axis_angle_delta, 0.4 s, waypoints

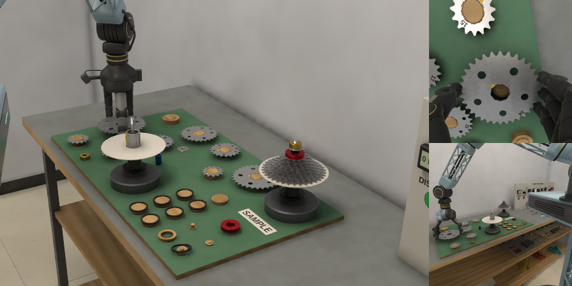R 430 670 53, 0 2 -100, 4 100 2, 133, tips 0 -79 176, 30 70 178, 0 78 179, -30 72 178. Camera 300 -976 740, 22 88 -42, 97 -24 1

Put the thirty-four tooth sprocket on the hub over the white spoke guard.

position: 0.1 -10.4 9.6; rotation: -0.03 0.00 -1.00 8.4; gripper: 11.9; thumb: 0.0 0.5 0.1; index: 0.0 -0.4 0.1; middle: 0.0 -0.1 0.1; ring: 0.0 -0.4 0.1
